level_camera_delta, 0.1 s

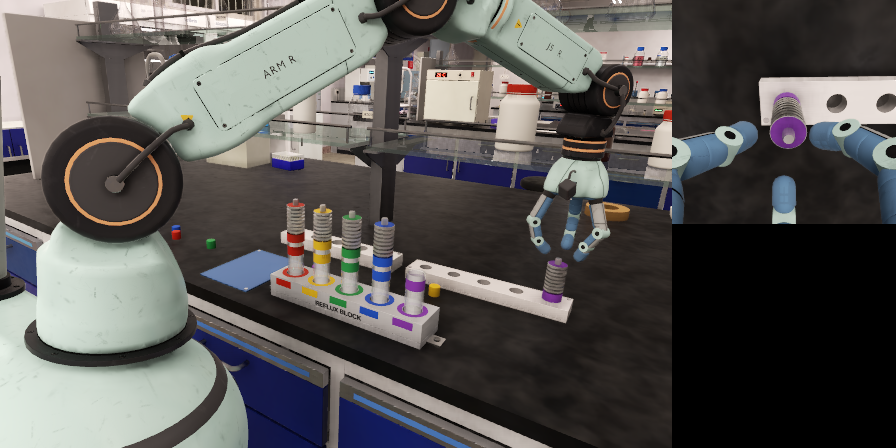R 385 263 706, 0 100 0, -42 0 91, 43, tips 0 -30 146, 25 15 146, -26 15 146. Base. Camera 1205, 1 31 95, 100 -2 0

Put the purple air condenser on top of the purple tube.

R499500500500500499501t500500500i500500500m500500500
